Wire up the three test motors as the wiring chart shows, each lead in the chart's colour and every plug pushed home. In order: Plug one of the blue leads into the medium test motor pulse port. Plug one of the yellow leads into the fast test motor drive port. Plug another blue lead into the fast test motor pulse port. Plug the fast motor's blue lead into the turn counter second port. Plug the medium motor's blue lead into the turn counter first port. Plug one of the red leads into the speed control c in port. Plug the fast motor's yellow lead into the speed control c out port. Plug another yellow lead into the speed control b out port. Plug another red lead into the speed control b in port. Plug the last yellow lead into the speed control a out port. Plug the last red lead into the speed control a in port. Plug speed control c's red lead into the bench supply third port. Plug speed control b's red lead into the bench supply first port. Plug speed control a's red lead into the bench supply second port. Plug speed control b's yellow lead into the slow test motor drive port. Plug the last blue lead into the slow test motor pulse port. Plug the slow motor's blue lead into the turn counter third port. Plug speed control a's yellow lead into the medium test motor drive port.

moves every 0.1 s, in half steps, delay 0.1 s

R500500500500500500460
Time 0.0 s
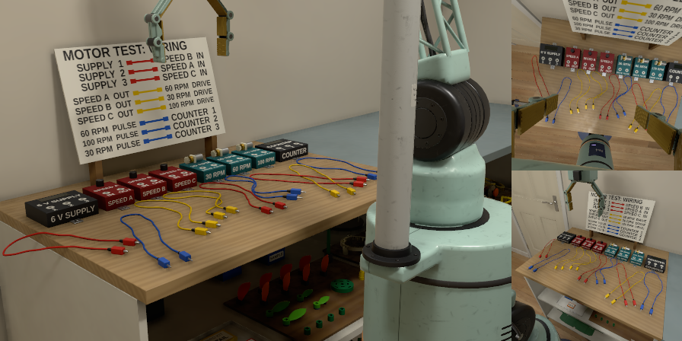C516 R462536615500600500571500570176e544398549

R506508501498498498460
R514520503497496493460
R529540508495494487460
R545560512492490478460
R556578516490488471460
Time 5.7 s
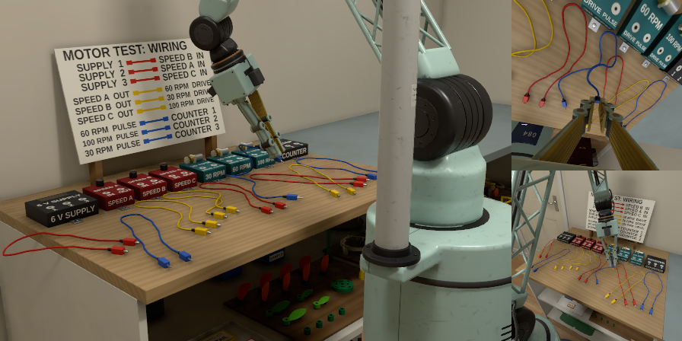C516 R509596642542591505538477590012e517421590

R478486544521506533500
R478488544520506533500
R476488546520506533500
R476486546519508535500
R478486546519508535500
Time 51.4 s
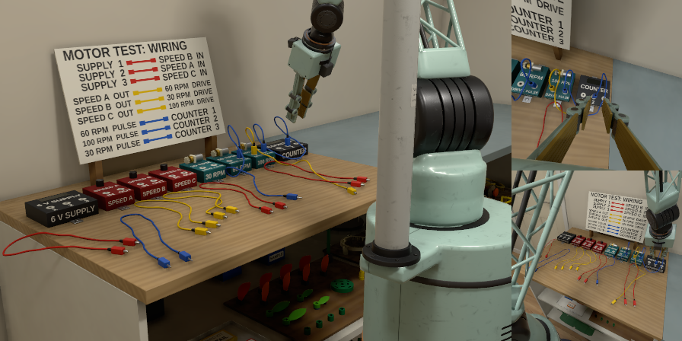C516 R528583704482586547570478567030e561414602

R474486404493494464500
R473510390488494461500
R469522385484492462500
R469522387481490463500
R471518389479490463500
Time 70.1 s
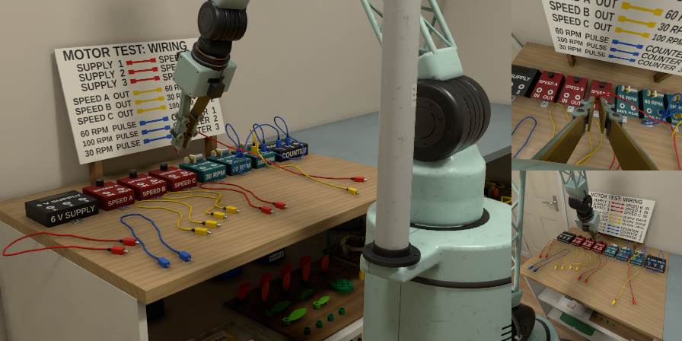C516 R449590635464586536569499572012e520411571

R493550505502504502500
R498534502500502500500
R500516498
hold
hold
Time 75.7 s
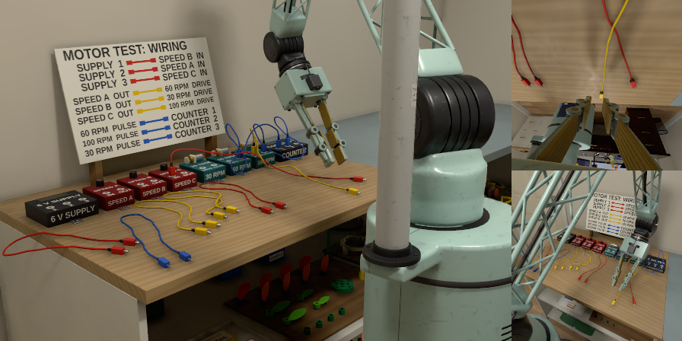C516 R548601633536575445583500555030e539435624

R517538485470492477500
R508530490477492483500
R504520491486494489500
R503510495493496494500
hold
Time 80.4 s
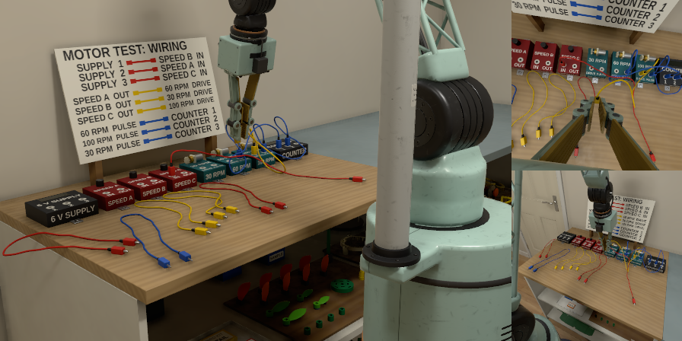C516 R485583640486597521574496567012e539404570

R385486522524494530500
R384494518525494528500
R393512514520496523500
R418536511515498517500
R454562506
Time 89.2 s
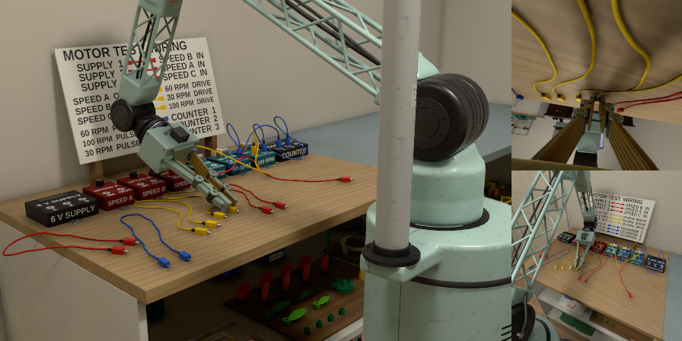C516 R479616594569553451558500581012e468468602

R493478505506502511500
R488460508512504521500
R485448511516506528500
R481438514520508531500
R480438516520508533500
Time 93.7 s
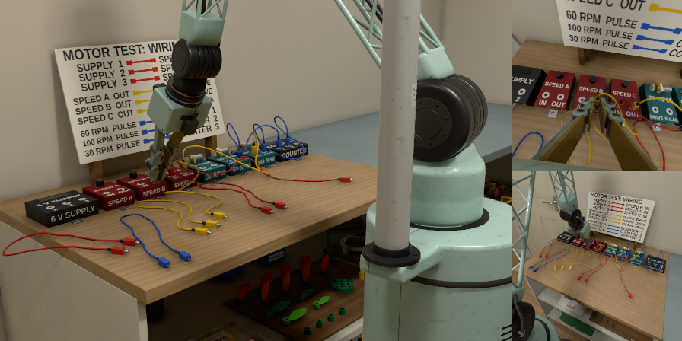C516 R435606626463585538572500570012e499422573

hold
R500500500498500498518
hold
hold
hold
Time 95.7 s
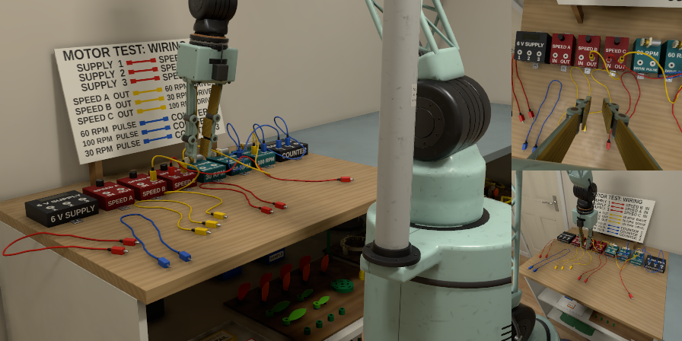C516 R465588611489599497573510567030e526408568

R556524477470498469500
R552524478472498469500
R551526480472498469500
R547526479470498469500
R547526479470498469500
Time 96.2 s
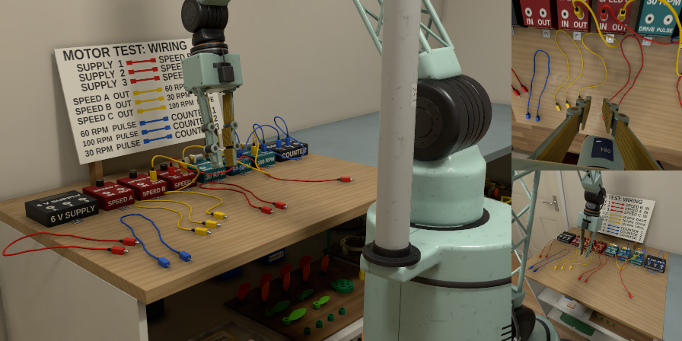C516 R480593606514595473575508566030e517416581

R545526481472498469500
R543526481472496469500
R541526482472496469500
R534530483472496467500
R526534483474494468500
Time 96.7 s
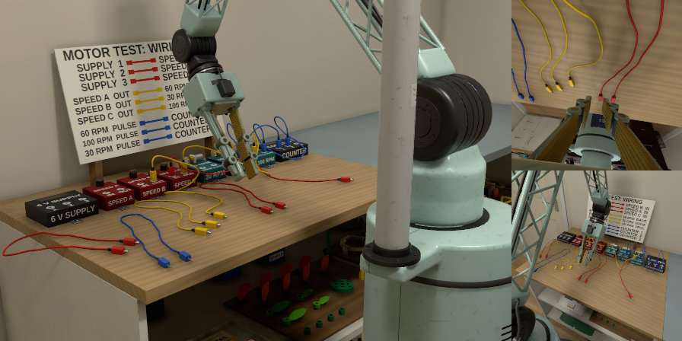C516 R491600601537579451575505566030e503432598

R520538484476494470500
R516536485477494473500
R510530490482494480500
R506520491488496487500
R505508495495498495500
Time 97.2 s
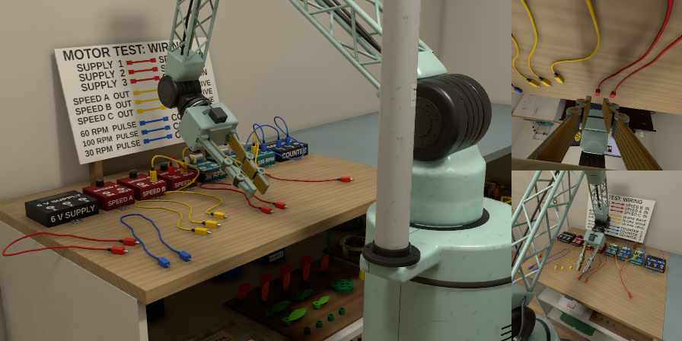C516 R496608597557556440573500569030e487455611

hold
R500500500500500500500
hold
R500502500
R503506497
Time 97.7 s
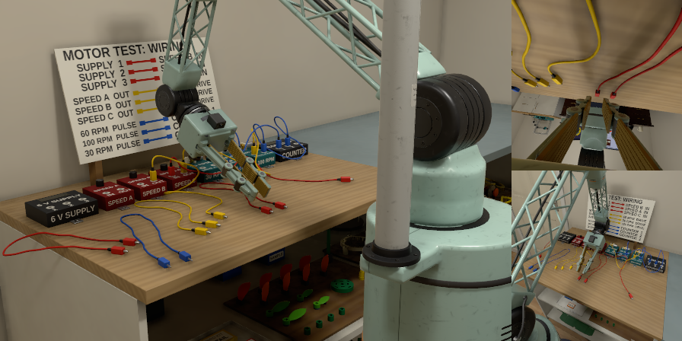C516 R497609597559553439572500569030e485458612

R506514493
R509522488
R511526486
R511524488
R508518491
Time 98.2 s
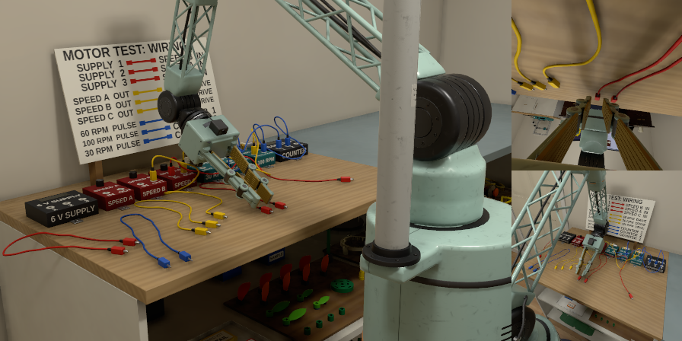C516 R499614594559553439572500569030e483461613

R503510495
hold
hold
R500500500500502500470
hold
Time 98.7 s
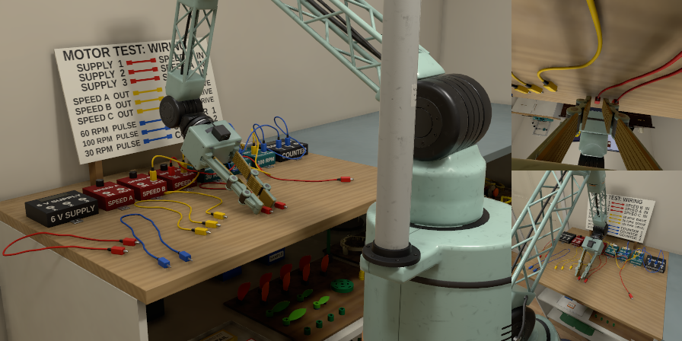C516 R500616593559553439572500569030e483462614

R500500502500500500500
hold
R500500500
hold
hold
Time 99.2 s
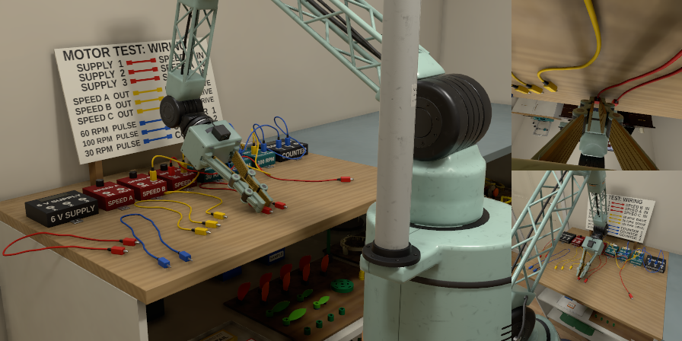C516 R500616593559553439572500569012e483462614

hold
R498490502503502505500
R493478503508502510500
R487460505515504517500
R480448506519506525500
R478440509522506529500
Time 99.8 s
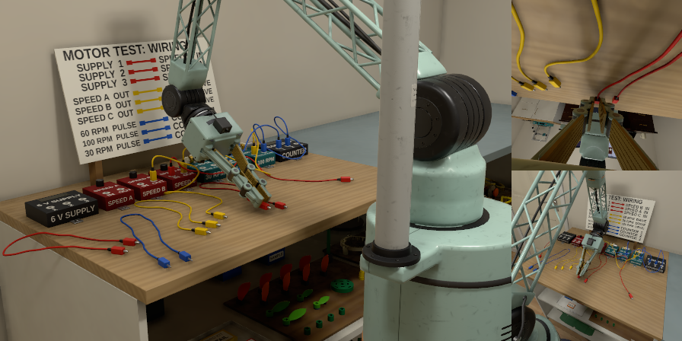C516 R498612594554560441573501568012e488454610

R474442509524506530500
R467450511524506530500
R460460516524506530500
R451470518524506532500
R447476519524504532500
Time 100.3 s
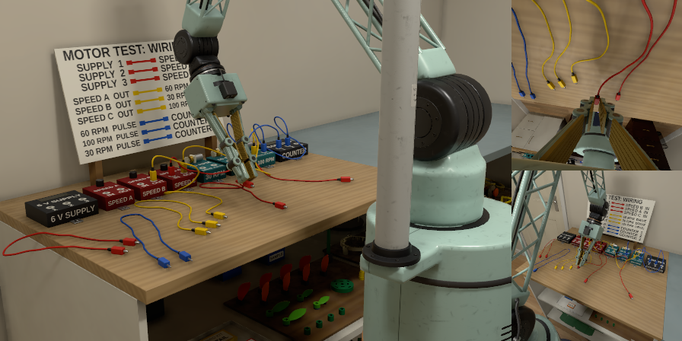C516 R490598597532583454575507565012e507427592

R445478519526504530500
R440478520526504530500
R438478521528504533500
R436478523528504533500
R434476523530502531500
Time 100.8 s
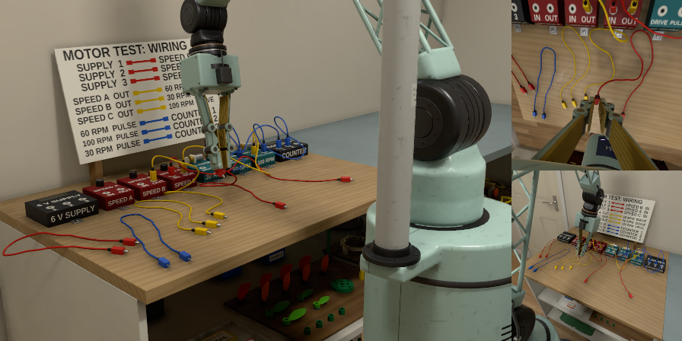C516 R475592601507596474575512565012e519414577

R431478524531502529500
R427478523531502529500
R425480527531502529500
R421478526531500529500
R418480527531500527500
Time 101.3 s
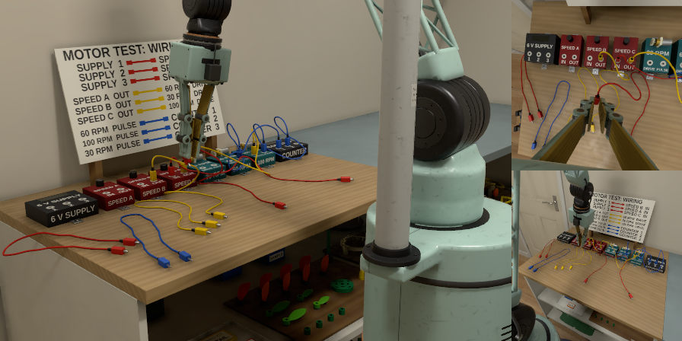C516 R457586608482598500573513567012e525407565

R416490529533502526500
R414508529534502524500
R423528526531502517500
R436540523527502510500
R449550520522502505500
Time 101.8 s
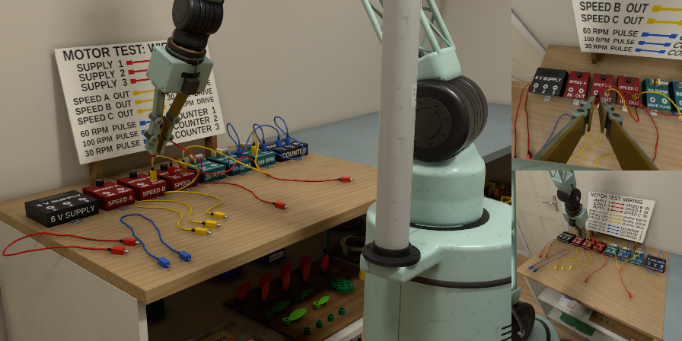C516 R436587615464590525571509570012e517409561

R470562516518502502500
R483560513512500501500
R493544505506500499500
R498526500
R500512498500500498500
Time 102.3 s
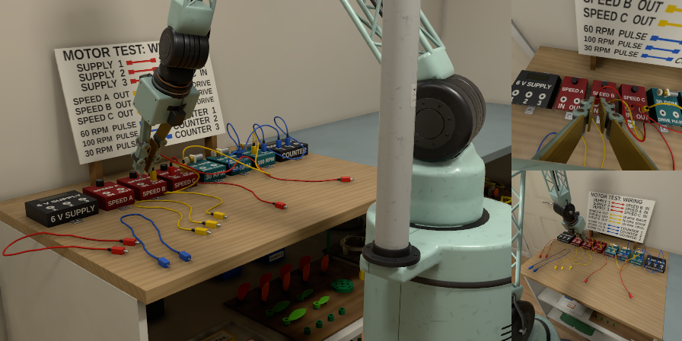C516 R428600619462585538571501570012e500419565

hold
hold
R500502500505500503500
R502504500511500506500
R504506499520502512500
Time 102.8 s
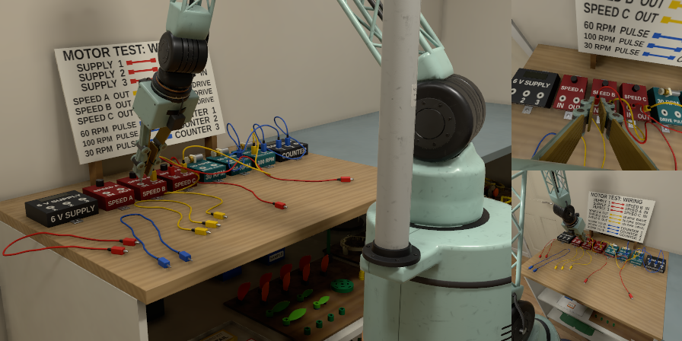C516 R429602619463584539571500570012e498420565

R507506497527502518500
R505508495530500523500
R505506495525498526500
R503506497518498522500
R501504496511500517500
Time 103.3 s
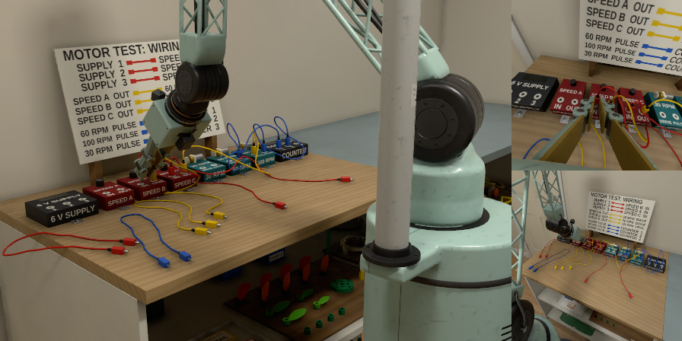C516 R430603618450568554572498570012e486428566

hold
hold
hold
hold
R502502500
R502506500
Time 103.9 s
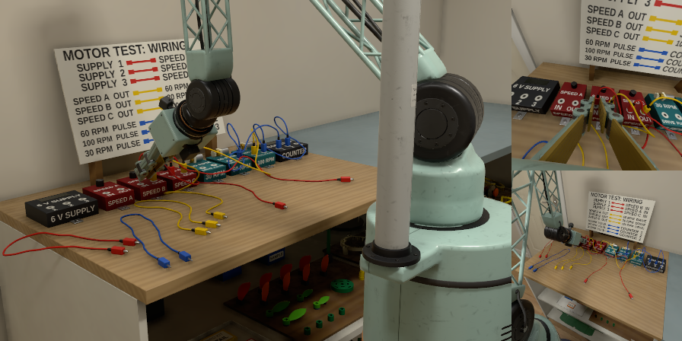C516 R430603618445561557572500570012e481433568

R500518502
R500528502
R500522500
R500514500
hold
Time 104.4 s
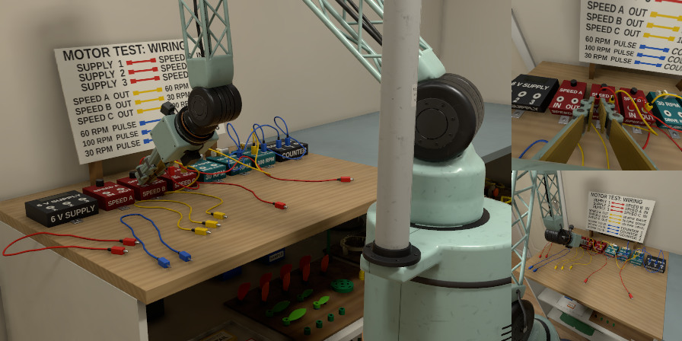C516 R430606618444560557572500570012e477438570

hold
R500504500
R500502500
hold
hold
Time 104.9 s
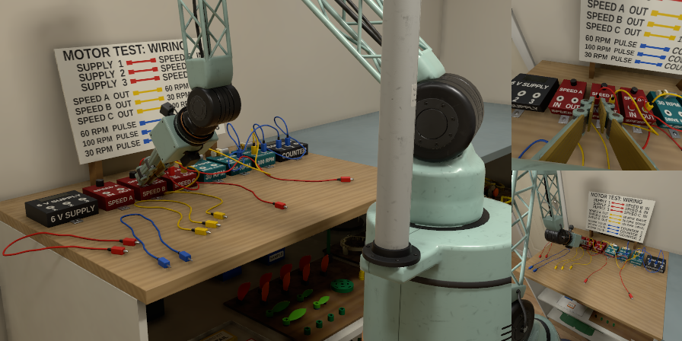C516 R430607618445561557572500570012e477437569

R500502500500498500510
hold
hold
hold
hold
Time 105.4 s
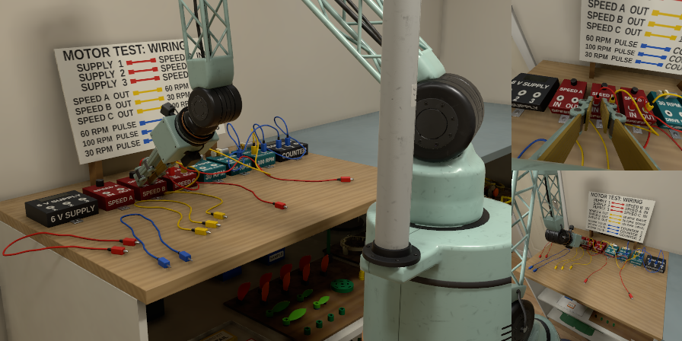C516 R430607618444561556571500570022e477437570

hold
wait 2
R497494503
R494490507
R495490505
R498496502
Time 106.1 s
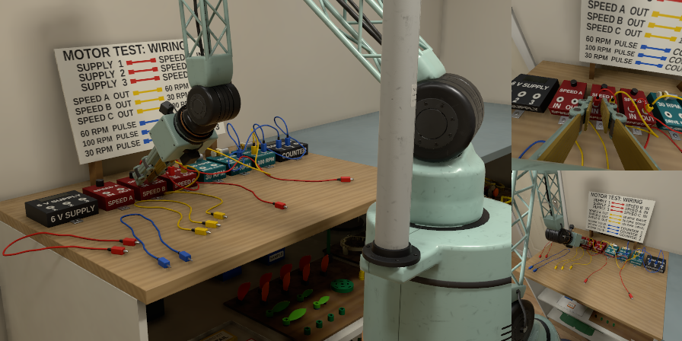C516 R429606619444561556571500570022e479436570

hold
hold
R500500500500500500478
hold
hold
hold
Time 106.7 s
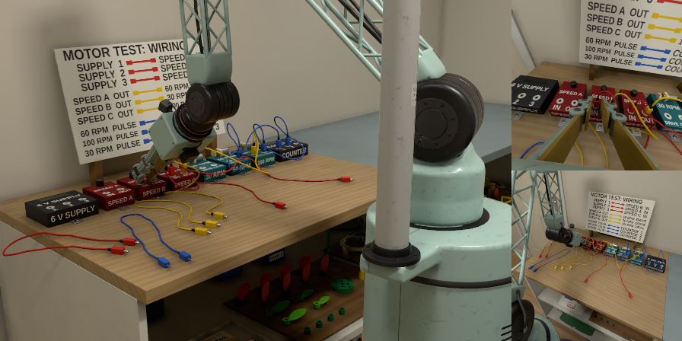C516 R429605619445561556571500570017e479435570

hold
hold
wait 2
R500506500
R500512500
R500518500
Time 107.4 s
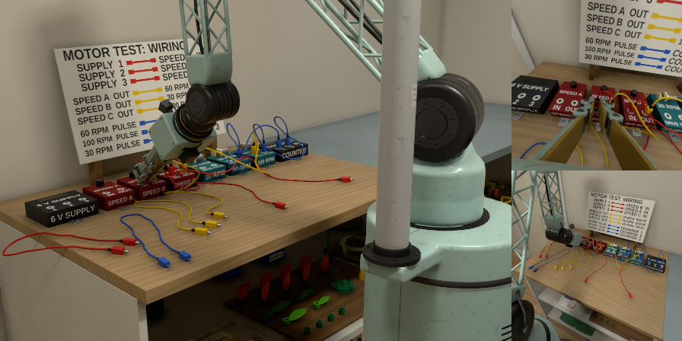C516 R429605619444561557571500570012e479436570

R500520500
hold
hold
R502508502
R502500502
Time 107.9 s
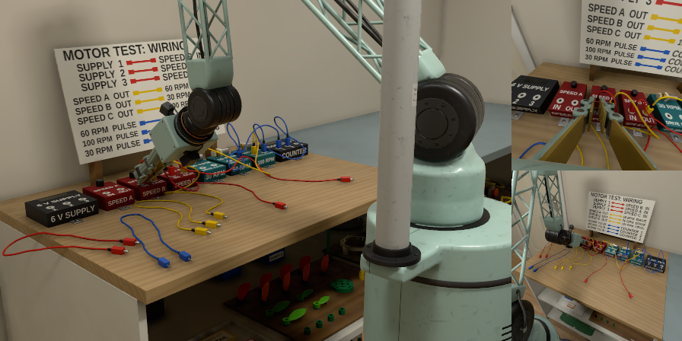C516 R429606619444559557571500570012e477438570

hold
R502500500
R502500500
hold
R502500500500502500518
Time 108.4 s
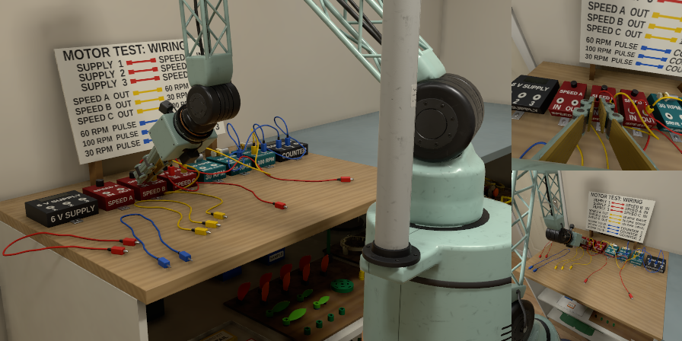C516 R429606619444561556571500570012e479436570

hold
hold
hold
hold
hold
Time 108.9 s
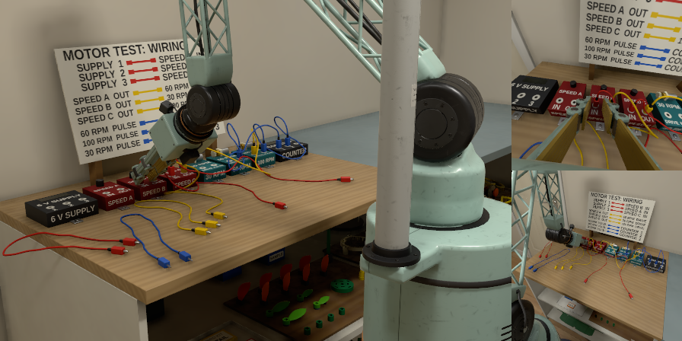C516 R429606619444561557572500570030e478436570

R500498500
R506490493497500497500
R514478485495498497500
R526458473489498494500
R532448466483498492500
R531442462478496489500
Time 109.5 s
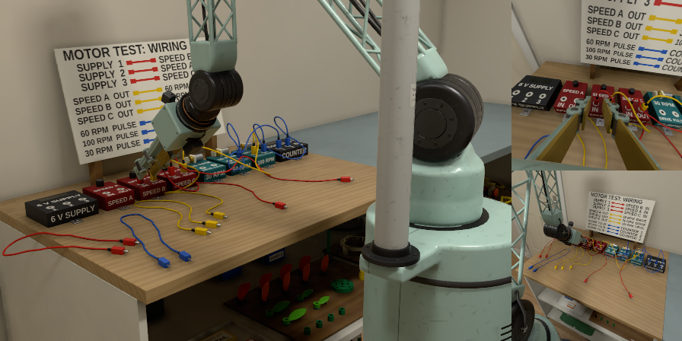C516 R433600615446565553571502570030e486429566

R526446467474494486500
R524452466471494482500
R524458464470494479500
R523474462469492475500
R525492460469490471500
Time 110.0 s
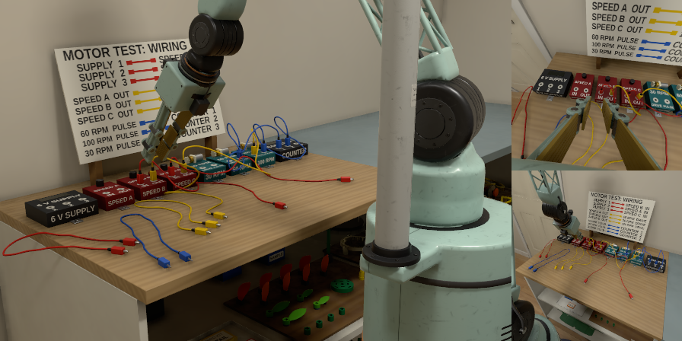C516 R440587605455582535569508572030e514409556

R525508460470490469500
R525514458472490469500
R525514460474490470500
R523514462476490468500
R522516464474490468500
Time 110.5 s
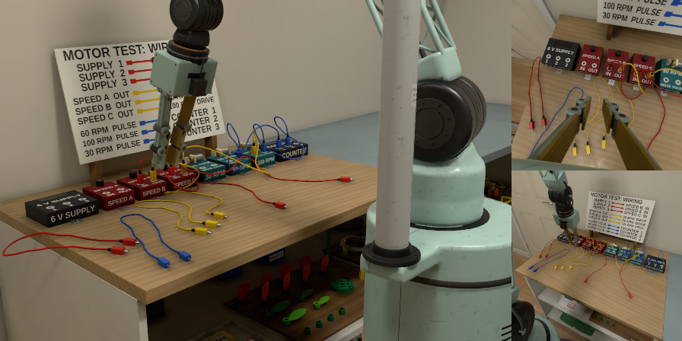C516 R447589595476597510564507576030e520406555

R522516464474488468500
R520518465476488468500
R519520467477490466500
R519520469477490466500
R518520471479490467500
